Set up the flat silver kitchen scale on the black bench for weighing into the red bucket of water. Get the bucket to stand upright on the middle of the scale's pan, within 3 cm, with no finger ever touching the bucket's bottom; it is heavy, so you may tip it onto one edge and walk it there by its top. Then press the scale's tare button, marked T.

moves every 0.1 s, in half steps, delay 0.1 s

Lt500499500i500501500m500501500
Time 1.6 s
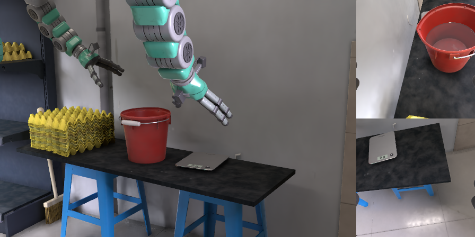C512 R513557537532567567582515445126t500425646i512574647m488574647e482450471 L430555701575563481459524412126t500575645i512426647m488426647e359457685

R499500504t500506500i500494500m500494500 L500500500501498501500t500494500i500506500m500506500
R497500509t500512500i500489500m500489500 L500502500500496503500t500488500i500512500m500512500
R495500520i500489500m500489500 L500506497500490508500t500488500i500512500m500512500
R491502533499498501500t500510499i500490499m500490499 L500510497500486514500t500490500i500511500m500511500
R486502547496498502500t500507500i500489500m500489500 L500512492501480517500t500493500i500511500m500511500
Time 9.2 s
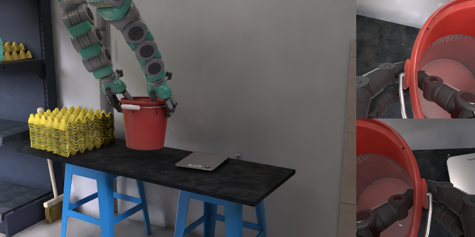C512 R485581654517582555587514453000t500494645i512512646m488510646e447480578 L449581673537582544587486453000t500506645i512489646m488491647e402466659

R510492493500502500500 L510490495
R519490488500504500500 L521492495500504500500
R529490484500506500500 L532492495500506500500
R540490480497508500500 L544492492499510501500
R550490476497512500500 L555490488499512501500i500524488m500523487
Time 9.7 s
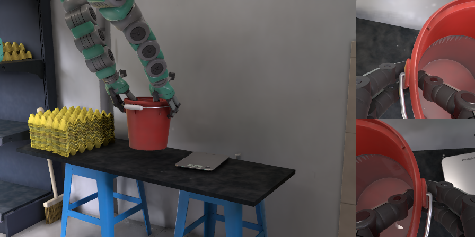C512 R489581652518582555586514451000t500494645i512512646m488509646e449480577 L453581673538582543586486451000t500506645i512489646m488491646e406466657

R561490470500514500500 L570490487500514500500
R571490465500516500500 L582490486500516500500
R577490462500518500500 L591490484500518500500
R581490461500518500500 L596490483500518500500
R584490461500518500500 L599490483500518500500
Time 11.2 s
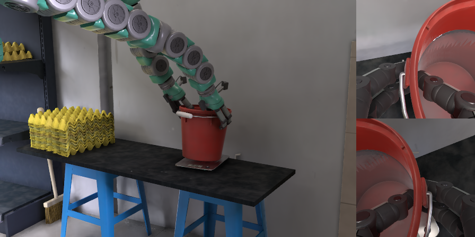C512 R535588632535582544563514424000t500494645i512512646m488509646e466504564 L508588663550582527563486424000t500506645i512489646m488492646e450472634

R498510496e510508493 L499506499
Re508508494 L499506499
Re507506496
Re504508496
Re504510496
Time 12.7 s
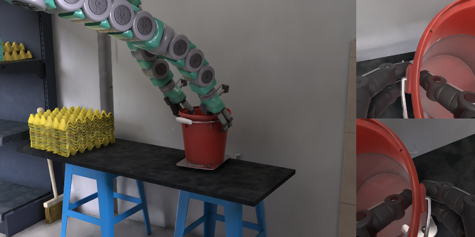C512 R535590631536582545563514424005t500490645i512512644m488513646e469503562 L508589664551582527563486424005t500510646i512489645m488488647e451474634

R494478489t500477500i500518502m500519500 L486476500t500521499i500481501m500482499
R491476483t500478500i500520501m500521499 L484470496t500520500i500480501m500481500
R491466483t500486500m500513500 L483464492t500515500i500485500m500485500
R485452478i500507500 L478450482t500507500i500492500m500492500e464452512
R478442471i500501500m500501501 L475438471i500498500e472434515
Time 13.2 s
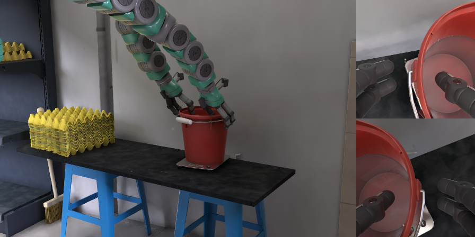C512 R534583628536582545563514424052t500466645i512535647m488534646e470491561 L505583664550582527563486424049t500533645i512465647m488468646e445468635

R493432452i500498500 L484436447500496500500i500502500
R509440429 L495450418501490501500
R531458414499502501500 L511466401504484501500
R545472408497502500500 L519482398506480503500
R552482406497504500500 L526490393506476503500
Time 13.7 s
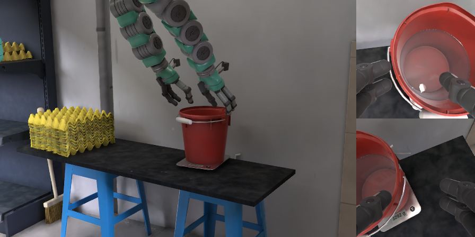C512 R534569614537582544563514423054t500464645i512535647m488536647e474468552 L502569648549582531568487428054t500536645i512464647m488465646e447453626

R554480408499506499500 L529490393506472503500
R554482408499508499500 L532492393507468504500
R552484409496508499500 L531498394509466503500
R552482409496510499500 L528516394509466503500
R552482409496510499500 L522538403509466503500
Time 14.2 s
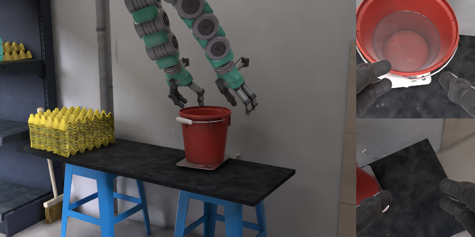C512 R548564590540582541559511420054t500464645i512535647m488535647e483462536 L510567621537580547584493446054t500536645i512465647m488465646e464451587

R552482409497510497500 L516566427506466503500
R551482414496510496500 L510586460507468501500
R550482415496510496500 L505600491507468501500
R546484419496508499500 L503606508510470501500e531626458
R542486427496508499500 L504604523507474501500
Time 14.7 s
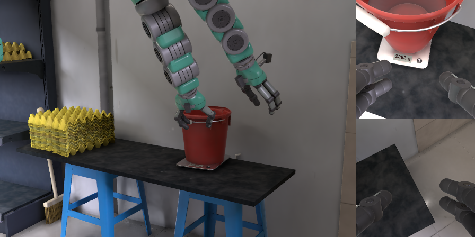C512 R561560568545582534552507415054t500464645i512535647m488535647e490458523 L513584606520578559596498472054t500536645i512465647m488465646e472473560

R534488441497508497500 L502604530506476500500
R526490455497508497500 L507590534506480500500
R516494471 L504570539506484500500
R508496488499502499500 L505552532503490500500
R503498494 L502532524501496499500
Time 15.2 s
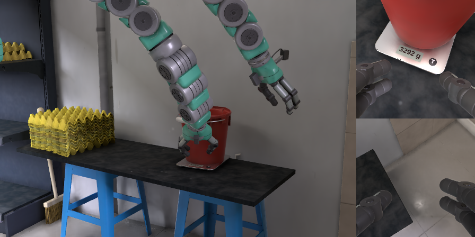C512 R569557554548582530546505412054t500464645i512535647m488535647e493456515 L514607612505575566600501491054t500536645i512465647m488465646e477502559

L502516516
R500500500
hold
hold
hold
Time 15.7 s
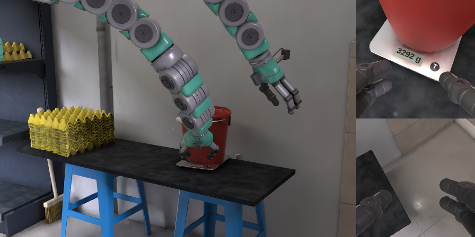C512 R570557553549582529546504411054t500464645i512535647m488535647e493456515 L515612615505574567600500493054t500536645i512465647m488465646e476508561

hold
L497504506
L496508513
L494518524
L491526530
L489530526
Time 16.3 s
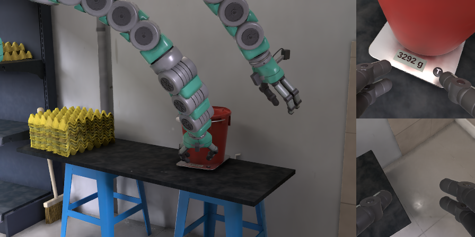C512 R570557553549582529546504411054t500464645i512535647m488535647e493456515 L514614619504574567600500493054t500536645i512465647m488465646e476509563

L493530516
L497528506
L500526500
L503518500
L501516501
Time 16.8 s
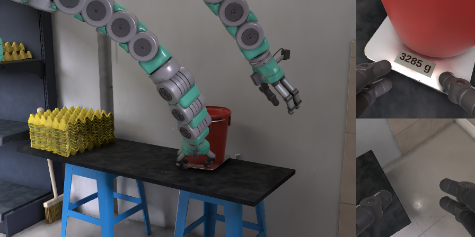C512 R570556553549582529546504411054t500464645i512535647m488535647e493456515 L513621622505574567600500493053t500535645i512465647m488465646e475517566

Lt500502501
L497514500t500503502
Lt500504502
hold
Lt500505502
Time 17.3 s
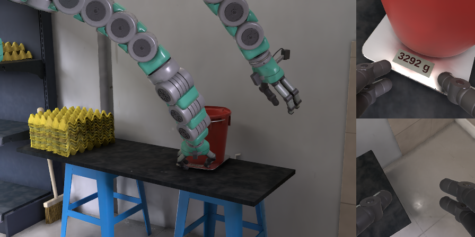C512 R570556553549582529546504411054t500464645i512535647m488535647e493456515 L513621622506574567600498493052t500534644i512465647m488465646e474517565

L500508500
L500498500t500505502
L500480500t500505502
L500460494t500505502
L498446476t500501500
R500500500 L490442455t500498499
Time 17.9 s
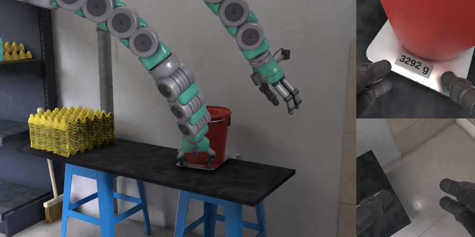C512 R570557553549582529546504411054t500464645i512535647m488535647e493456515 L513617621506574567600499493057t500539647i512465647m488465646e475512565

L490440438t500497499
L486442427
L486446424
L488450428
L485460440
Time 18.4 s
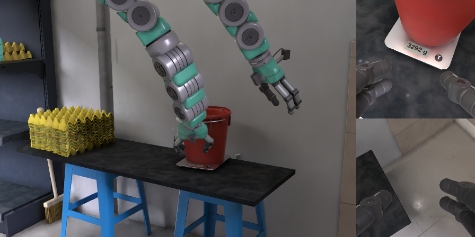C512 R570557553549582529546504411054t500464645i512535647m488535647e493456515 L510602606506574567600499492055t500537646i512465647m488465646e476495554

L490466452
L495476468
L497486480
L497496492
hold
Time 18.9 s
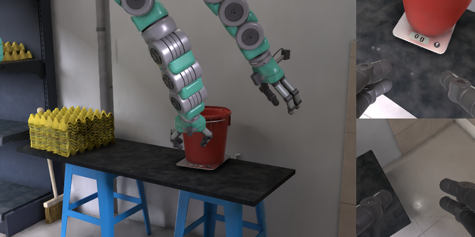C512 R570557553549582529546504411054t500464645i512535647m488535647e493456515 L508595595505574567600500493055t500537646i512465647m488465646e474487546

hold
hold
hold
hold
hold
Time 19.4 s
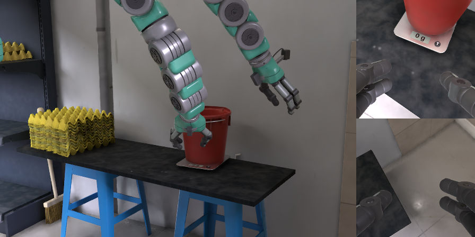C512 R570557553549582529546504411054t500464645i512535647m488535647e493456515 L508595595505574567600500493055t500537646i512465647m488465646e474487545

hold
hold
hold
hold
hold
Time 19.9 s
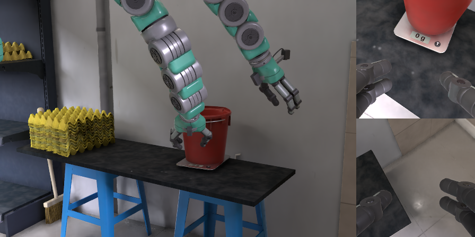C512 R570557553549582529546504411054t500464645i512535647m488535647e493456515 L508595595505574567600500493055t500537646i512465647m488465646e474487545

done
